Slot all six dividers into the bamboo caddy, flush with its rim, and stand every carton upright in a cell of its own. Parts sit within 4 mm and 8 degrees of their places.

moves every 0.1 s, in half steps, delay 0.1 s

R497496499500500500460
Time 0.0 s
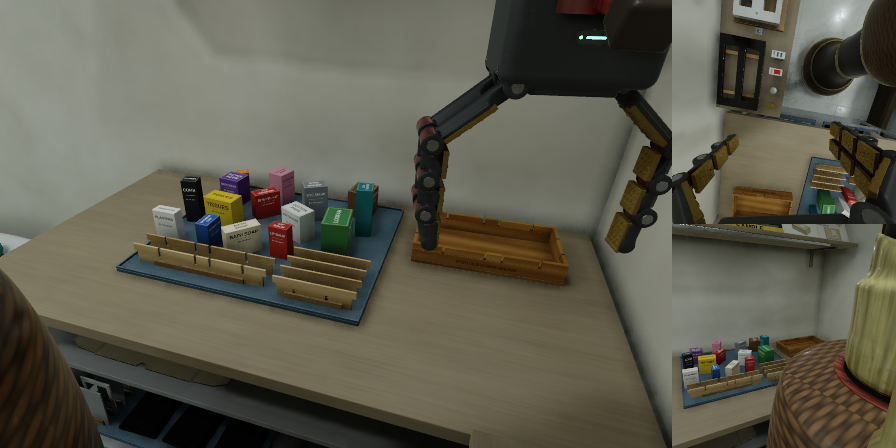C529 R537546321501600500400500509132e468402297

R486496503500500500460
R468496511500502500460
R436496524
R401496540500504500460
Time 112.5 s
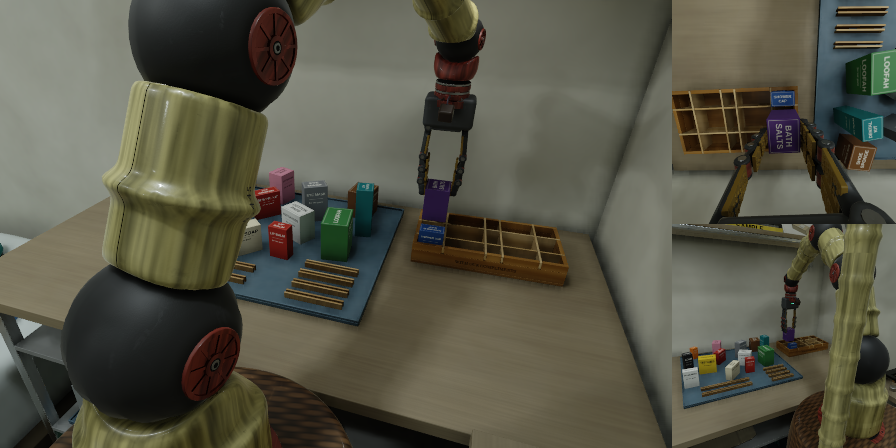C529 R554593455500600501404500527048e504482373

R497542499
R497544499
R497546497
R497544497
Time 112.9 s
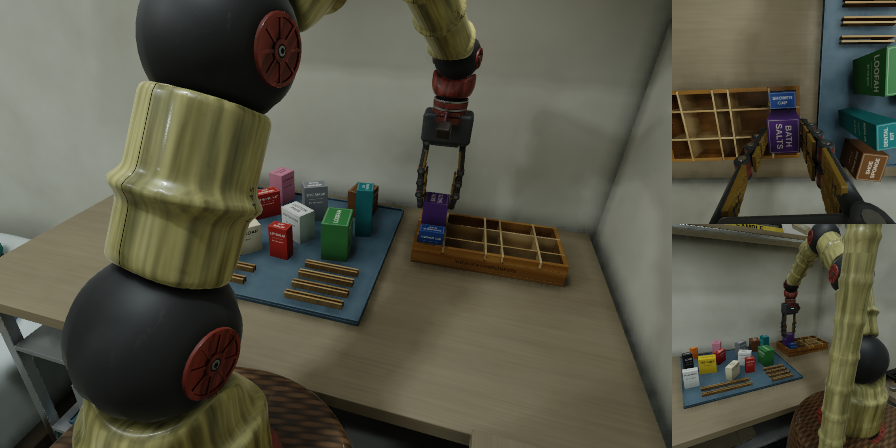C529 R554604455500600500404500527048e505486375

R499536498
R499524498
R499510498
hold
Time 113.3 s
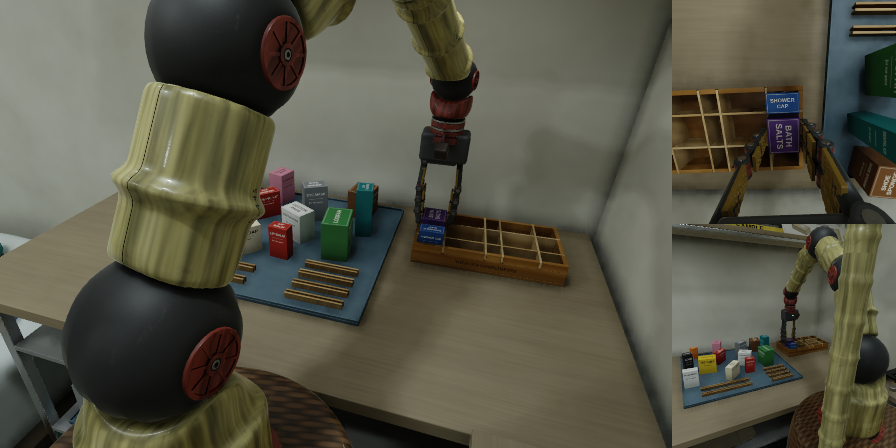C529 R554611455500600501404500527048e507489377

hold
R497496499500500500510
R497496499500500500504
hold
hold
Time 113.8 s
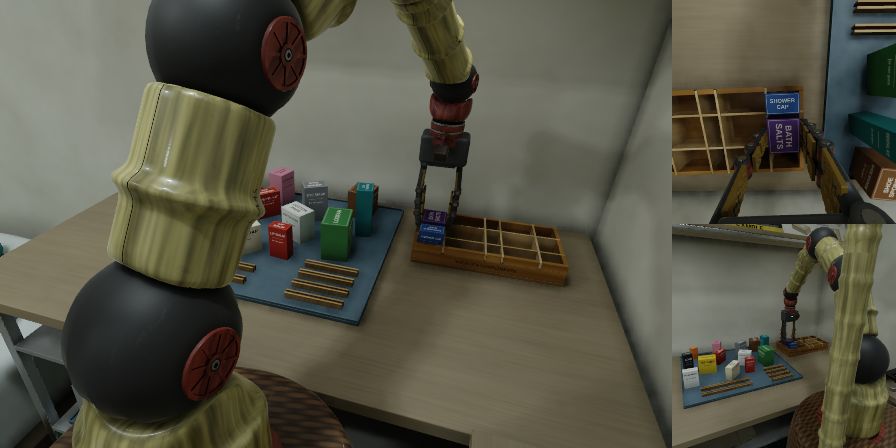C529 R554611455500600501404500527048e507489377

hold
hold
hold
hold
R497476499
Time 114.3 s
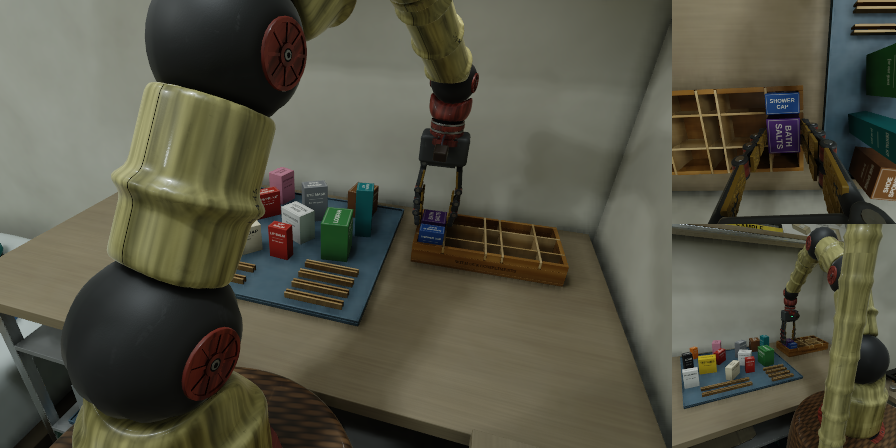C529 R554611455500600501404500527052e507489377

R496450499
R483422506500504500500
R465412516500508500484
R434426535500514500500
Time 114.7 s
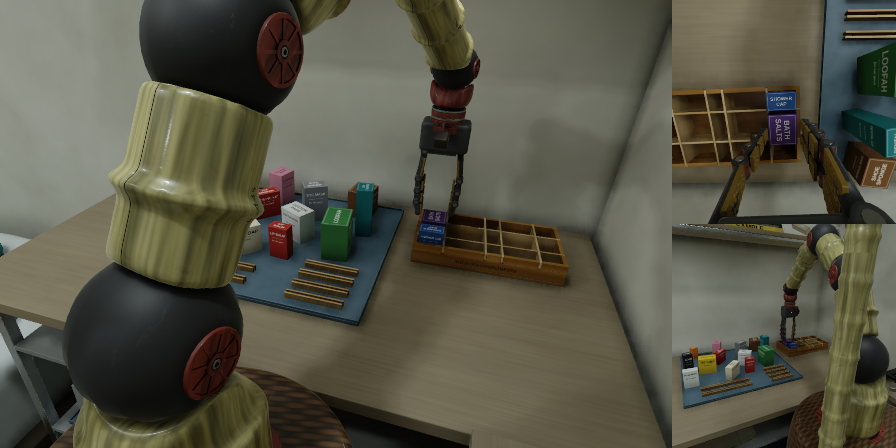C529 R551597457500600501405500530052e503483374

R403452552500522500500
R388478561500526500500
R384490562500528500500
R383498560500528500500
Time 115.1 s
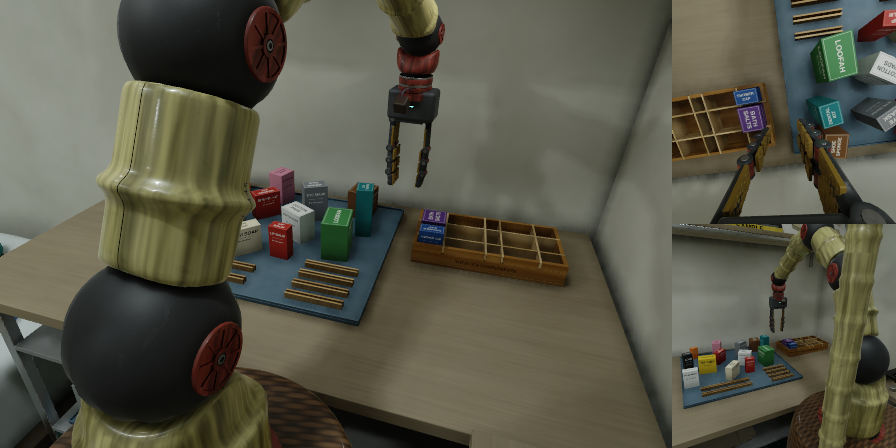C529 R529592469501600500411500546036e493482378

R384496562501528502500
R384498562501526502500
R384496562501526502500
R383498560503528501500
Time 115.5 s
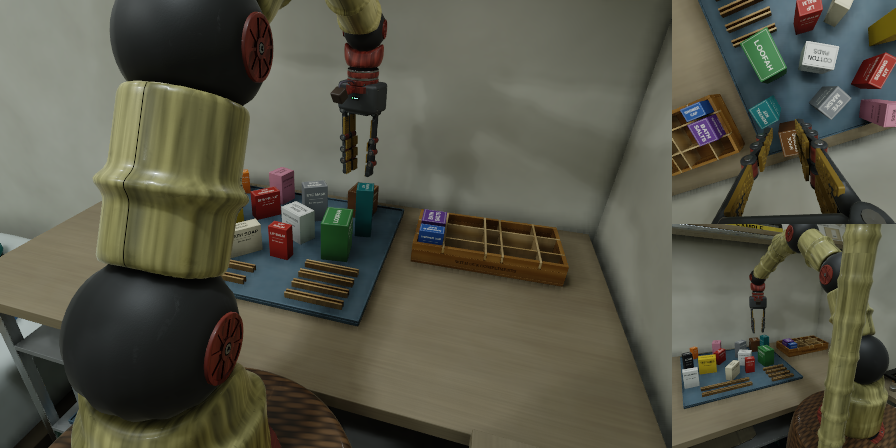C529 R508591481501600500420501561036e483486386

R384498562503528501500
R384496562503528501500
R386496562501528502500
R385498560501528502500
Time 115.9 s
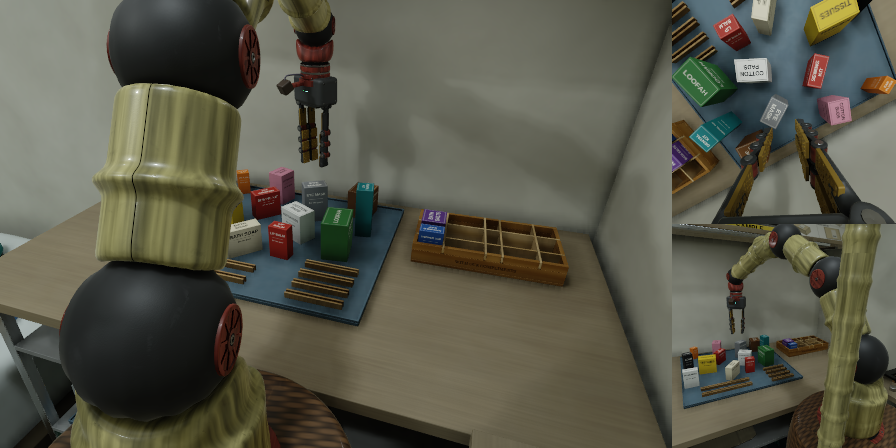C529 R483591494501600500435500576036e472492395

R386498562503526501500
R386498562503526501500
R388500561501528502500
R393512559501526502500
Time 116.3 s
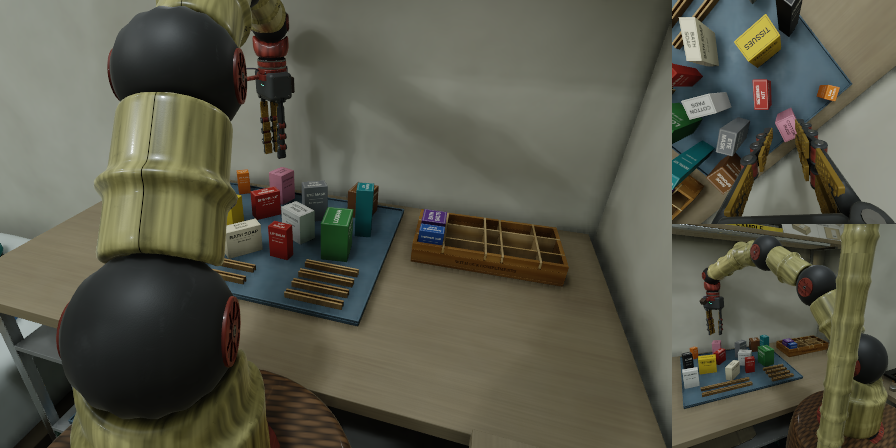C529 R459591508500600500451500587036e461505405

R404530553503524501500
R428544537503518501500
R455550522503512501500
R482538508
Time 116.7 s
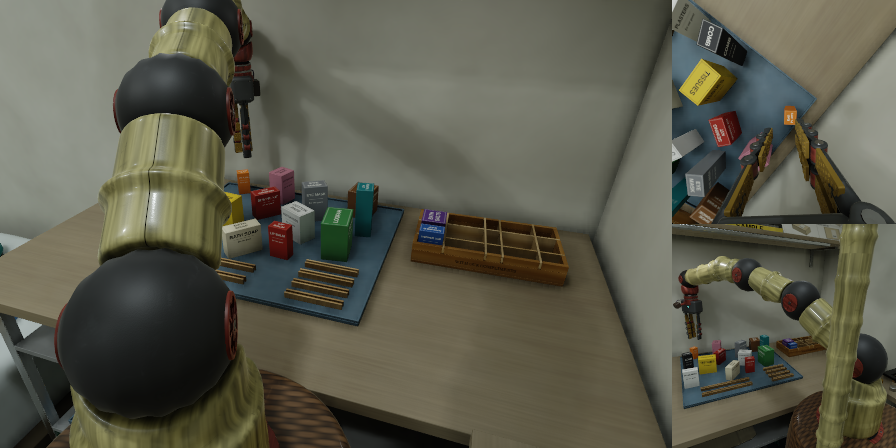C529 R440599518501600500465500594036e453521414

R496522501
hold
R503500495
R503498495500500500500
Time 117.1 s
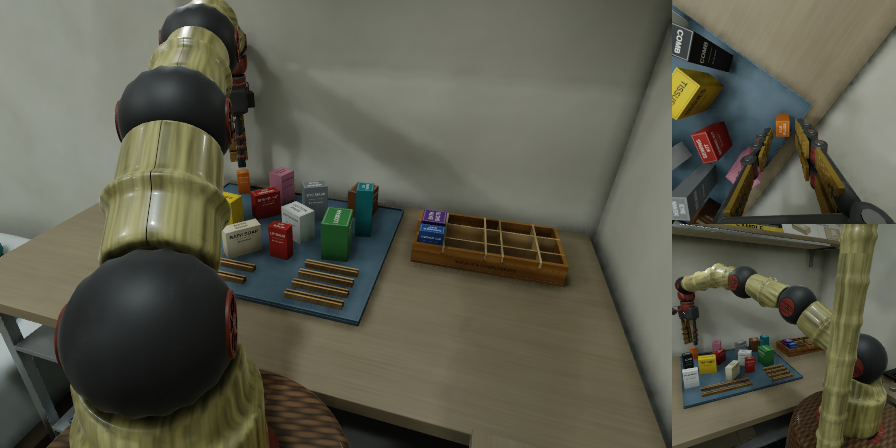C529 R438603519500600501466499594036e452523414

hold
hold
hold
hold
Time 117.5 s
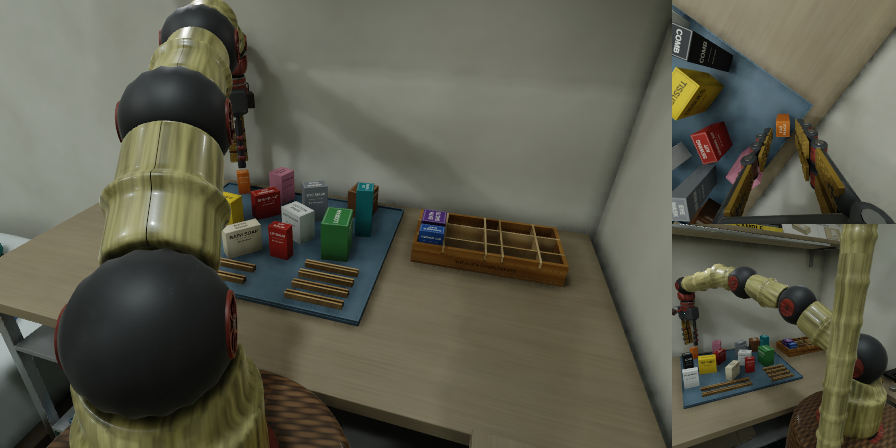C529 R438604519500600501466500594036e452523415

R504496494
R506496494
hold
hold
R503496495
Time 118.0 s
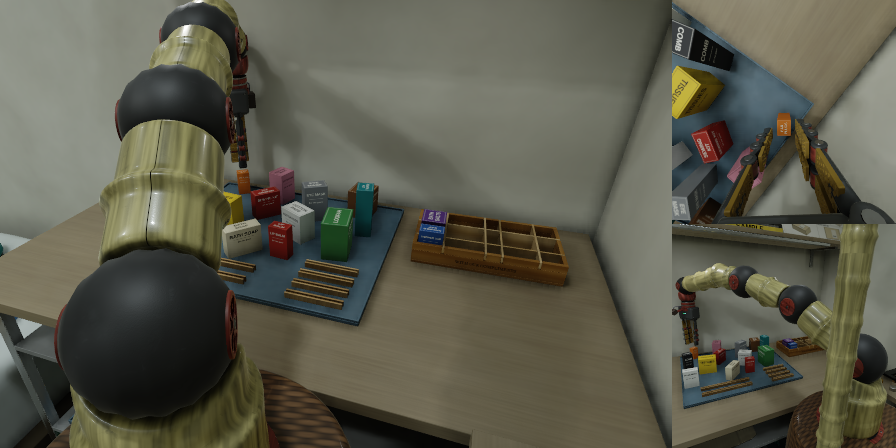C529 R439604519500600500466500594036e453523414

hold
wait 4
R501504496500502500500
R503514495500506500500
R503530497500506500500
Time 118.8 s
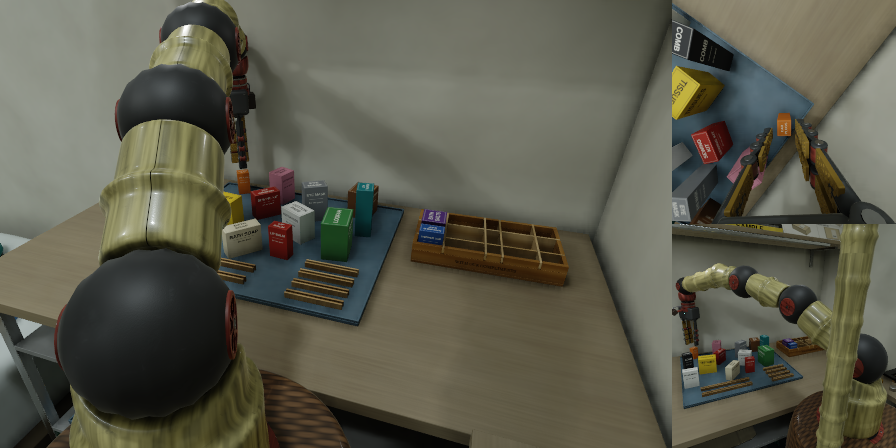C529 R439605519500600500468500595036e453523415

R503536497
R503532495500502500500
R501518496
R501506496
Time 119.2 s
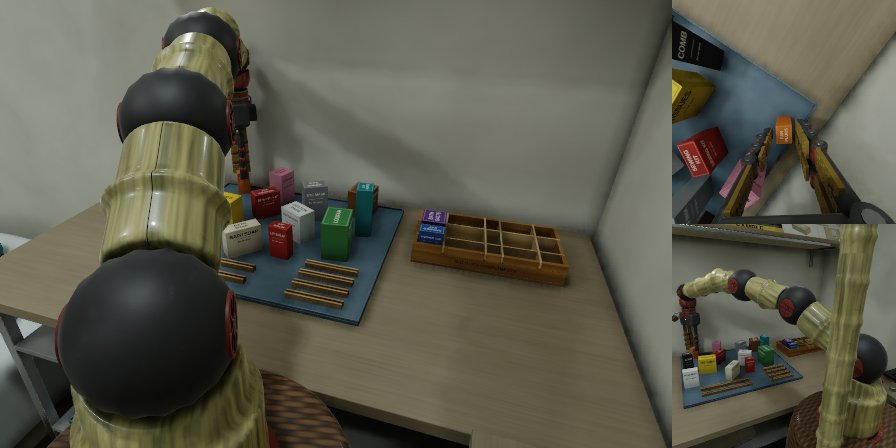C529 R439613519500600500470500595036e453526415

R503500495
hold
R503496497501500502485
hold
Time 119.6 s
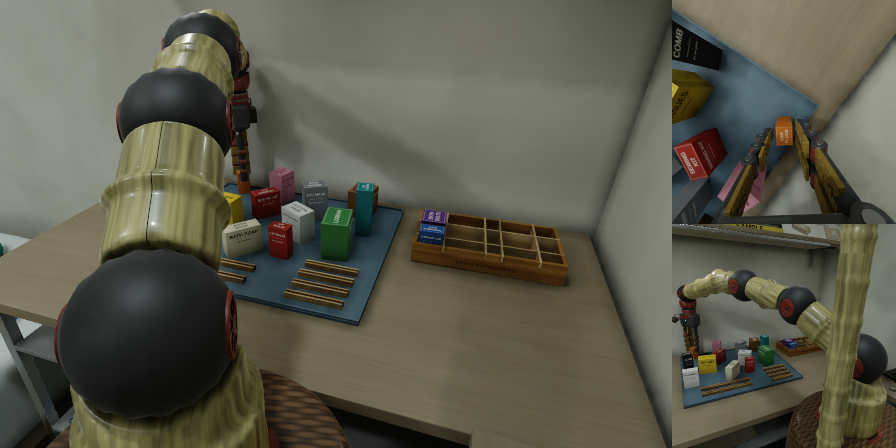C529 R439613519500600500470500595036e453526415

hold
R501496496
hold
hold
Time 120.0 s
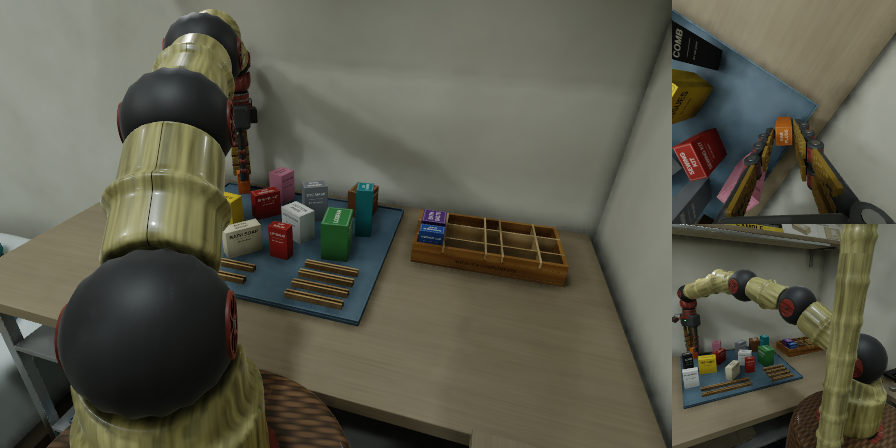C529 R439613519500600500470500595025e453526415

hold
hold
R503496495502500499496
hold
R501496496500500500500
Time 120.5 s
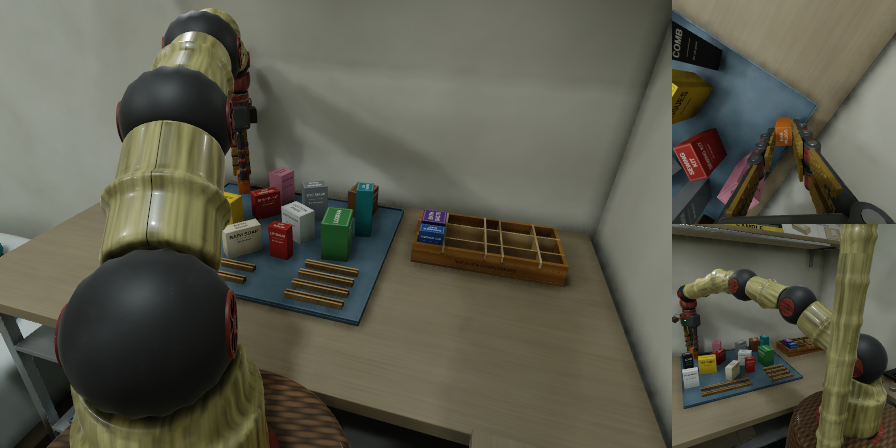C529 R439613519500600501470499595025e453525415

hold
hold
hold
hold
R503474497
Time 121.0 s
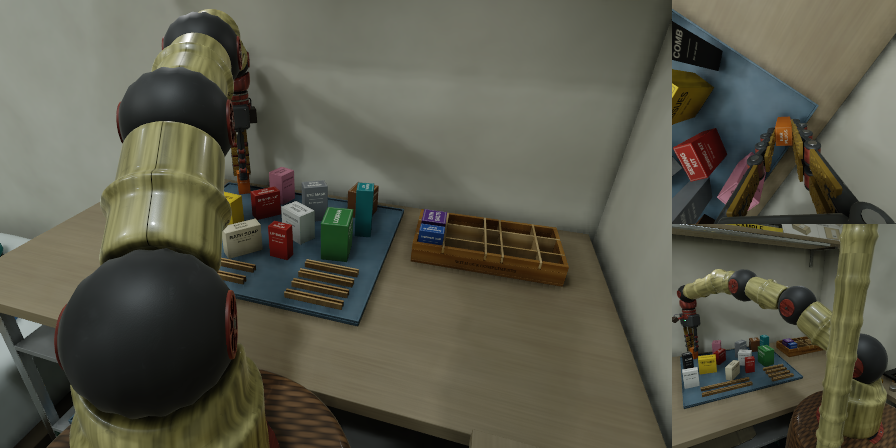C529 R439613519500600501470500595024e453526415

R504448494
R517416488500498500500
R535402473500494500500
R568390458500486500500
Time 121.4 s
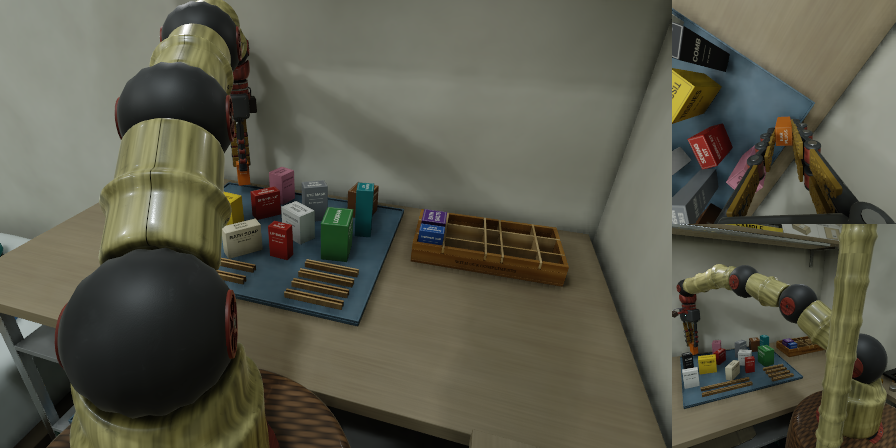C529 R442599517500600501468499595024e455516412

R598396440500480500500
R614418430498478501500
R617446429498478501500
R618476431497476499500
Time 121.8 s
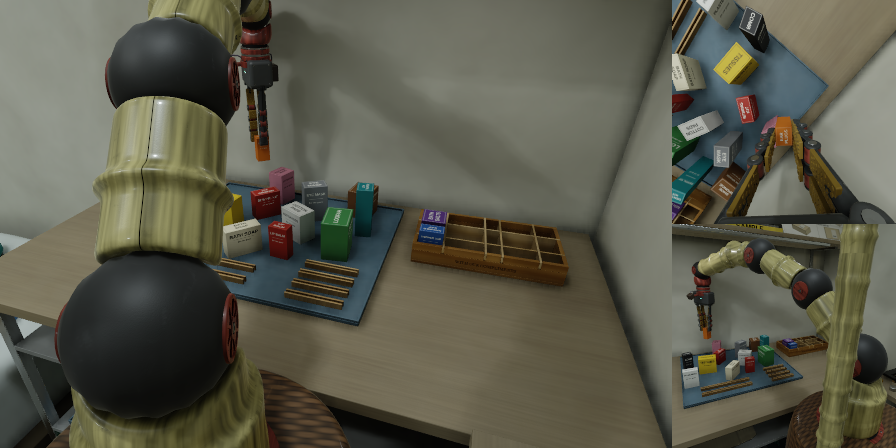C529 R461583506499600502456498590024e465496399

R618492431497476499500
R617498429497476499500
R617496429499478498500
R617496429499478498500
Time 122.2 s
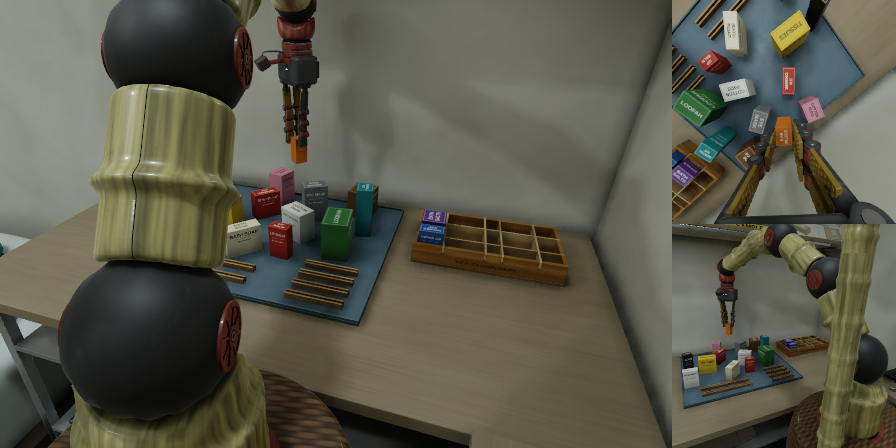C529 R485581492499600501441499581024e476485388

R617496427499476498500
R616496429498476501500
R616498429498478501500
R616498431499478498500
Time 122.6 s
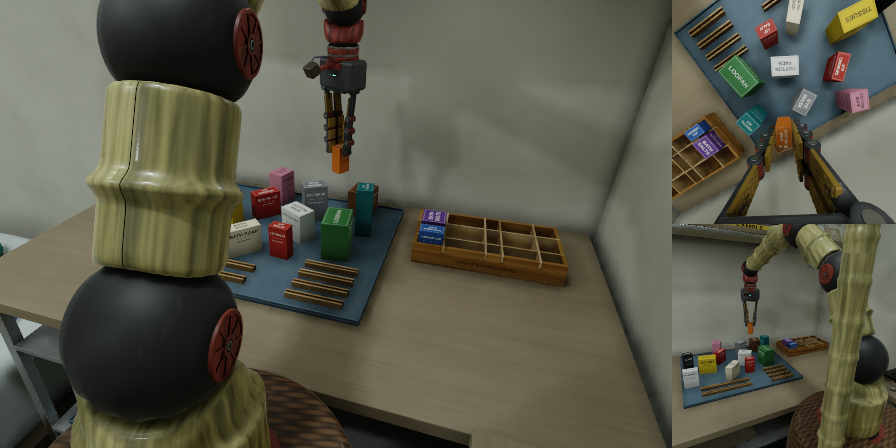C529 R510581477499600501428499570024e486480378

R616496429499476498500
R614496430499476498500
R614498430499478498500
R614498430499478498500
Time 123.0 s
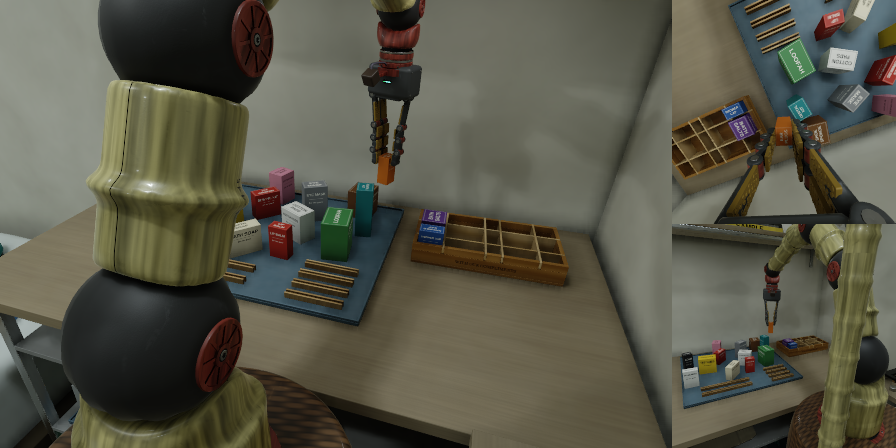C529 R534581463499600501418499557024e495477371

R614496430499476498500
R614494430499476498500
R614498430499478498500
R610508433499478498500
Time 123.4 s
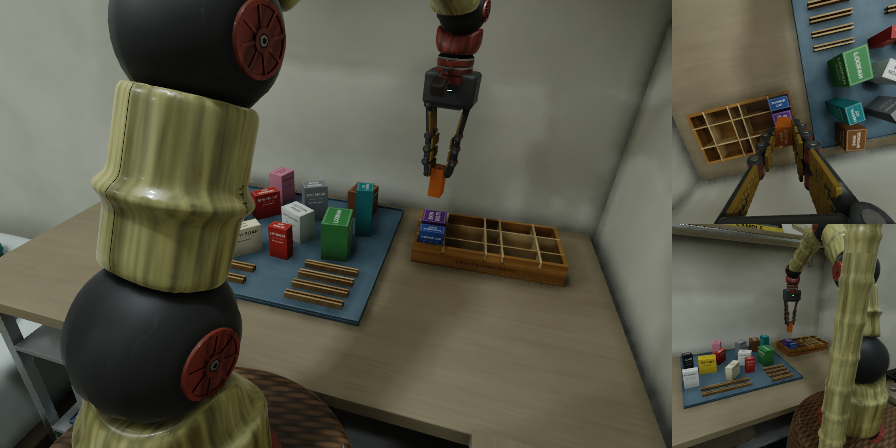C529 R562581447499600501408499540024e505477365

R603522436499478498500
R581546447499482498500
R559566461499488498500
R531570479
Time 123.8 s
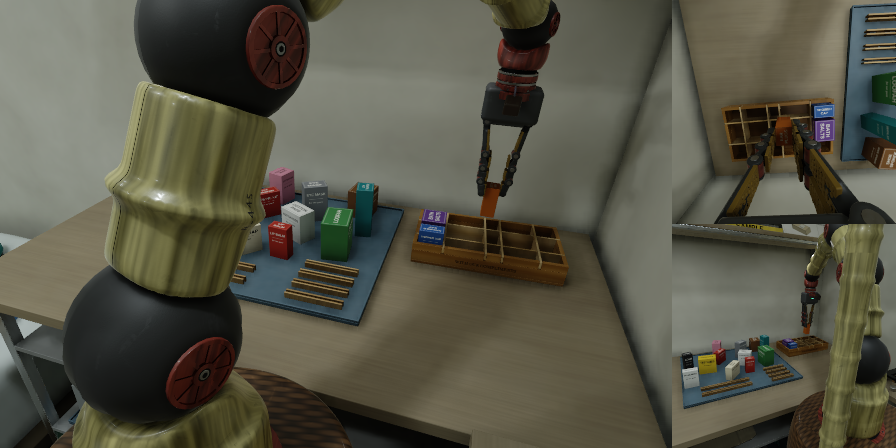C529 R580591435499600501404499528024e515482364

R510562492499498498500
R497540499
R496522499
R497506499
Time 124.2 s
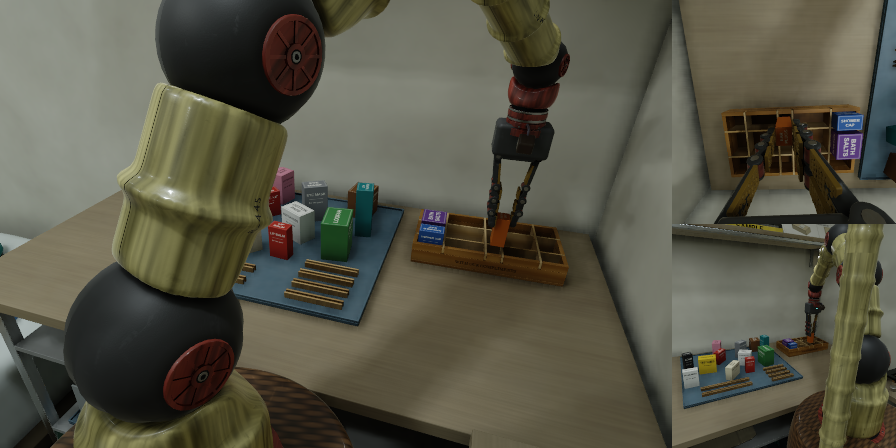C529 R582600435500600500404500527024e517485365

hold
hold
hold
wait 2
R494496500
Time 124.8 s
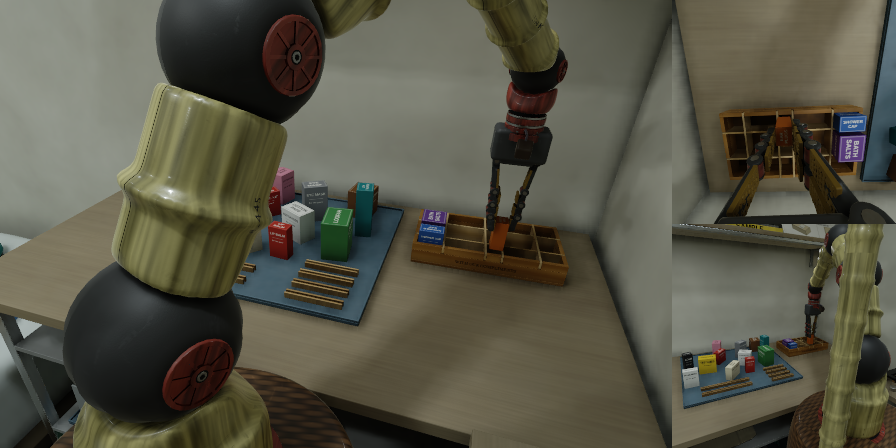C529 R582601435500600500404500527024e517485366

R492496501
hold
hold
hold
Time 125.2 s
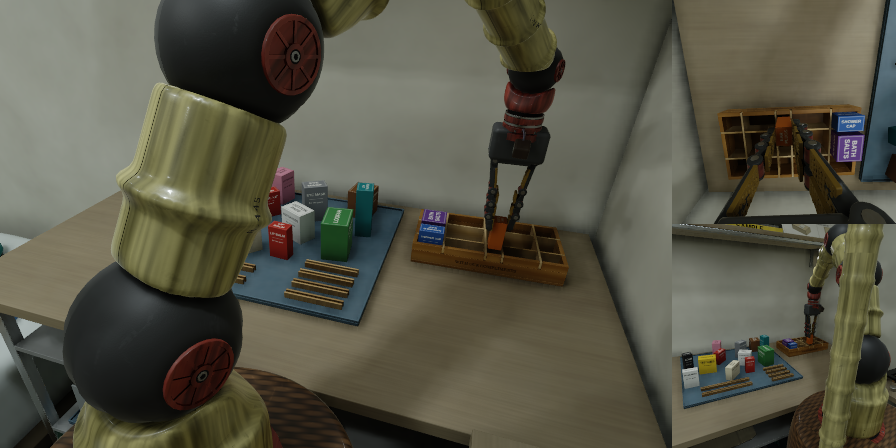C529 R581601435500600500404500527024e517485366

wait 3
R499500496
R501506496
R501516496
R499526496
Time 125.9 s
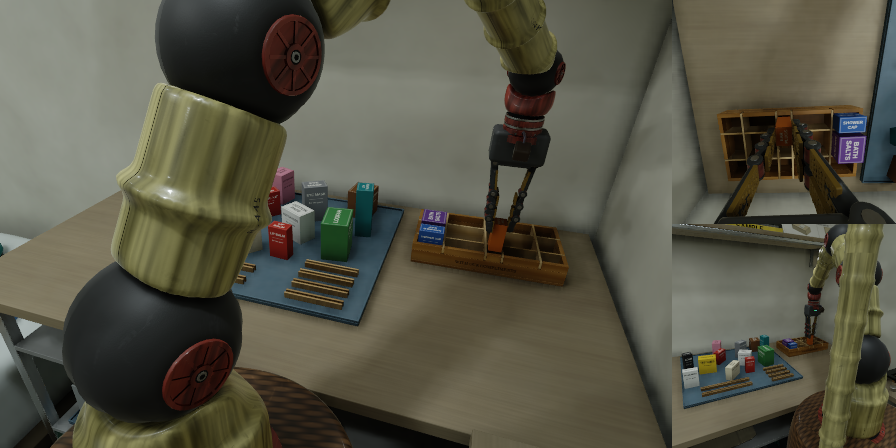C529 R582603435500600500404500527024e518486366

R497536497
R497540499
R497532499
R497522499
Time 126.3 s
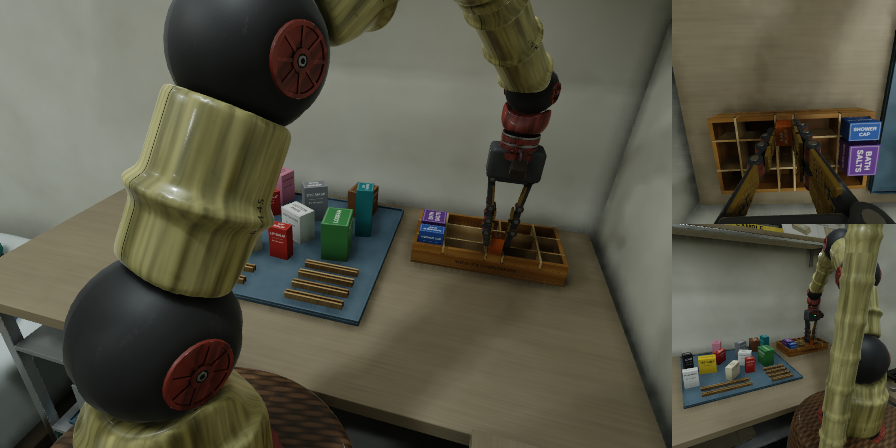C529 R582612435500600500404500527024e520490368

R497508499
hold
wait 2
R499498498500500500510
R499498496500500500504
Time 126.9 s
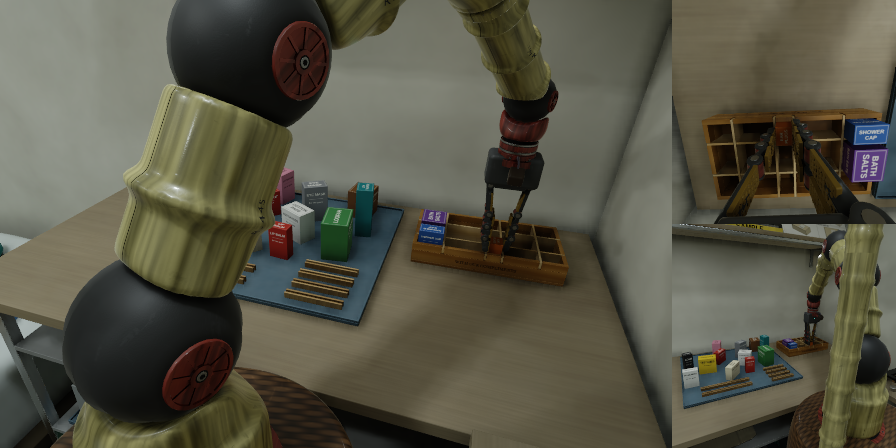C529 R582613435500600500404500527024e520490368

hold
hold
R497498499
hold
R497494499
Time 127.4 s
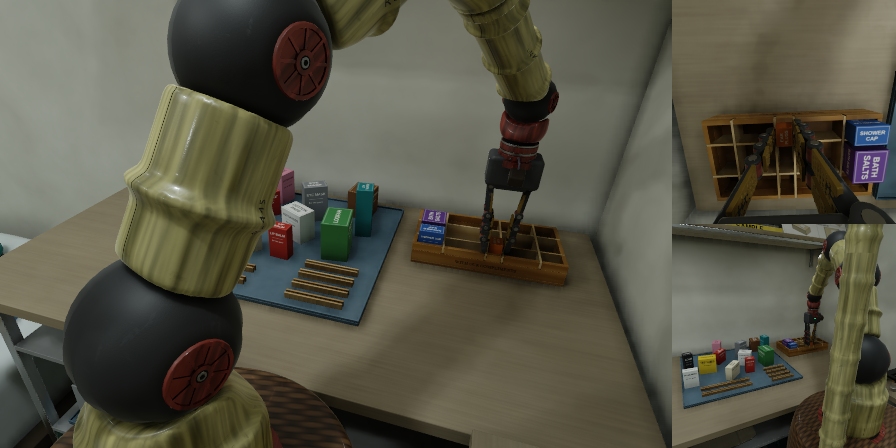C529 R582613435500600500404500527029e520490369

hold
hold
hold
R497472499
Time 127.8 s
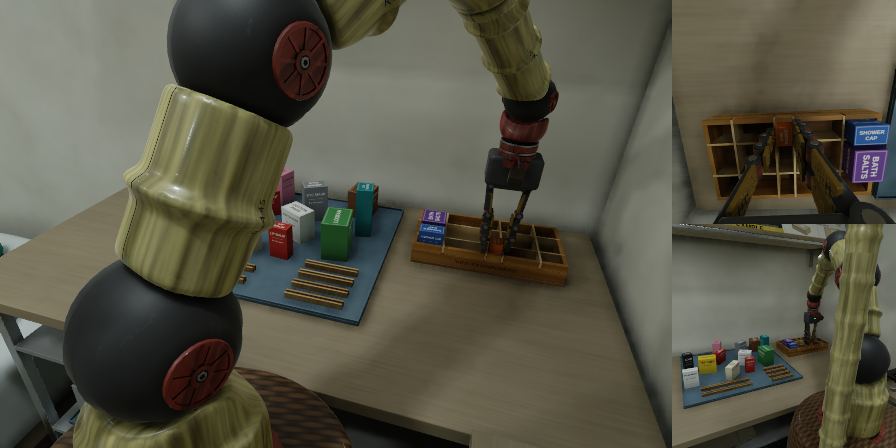C529 R582613435500600500404500527029e520490368

R492444501
R467412513502506499500
R432404525500512500513
R400418542499518498500
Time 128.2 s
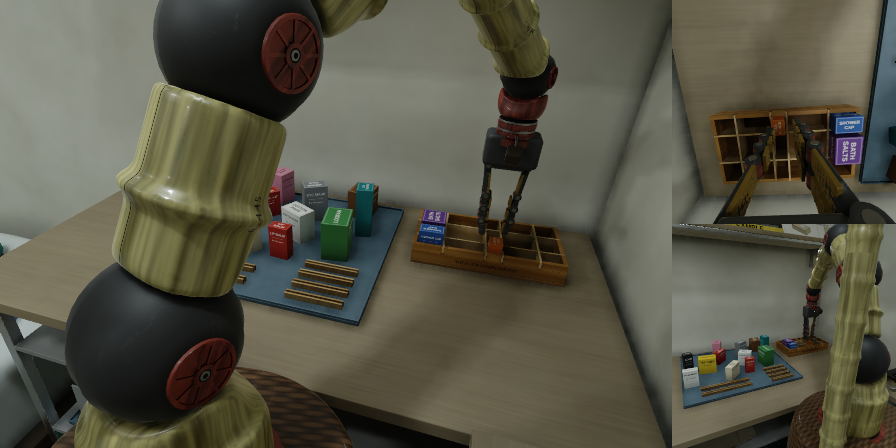C529 R575598437500600501405500531029e513483365

R377448550500522500500
R369476555498522501500
R369490555499524503500
R369498555501524502500
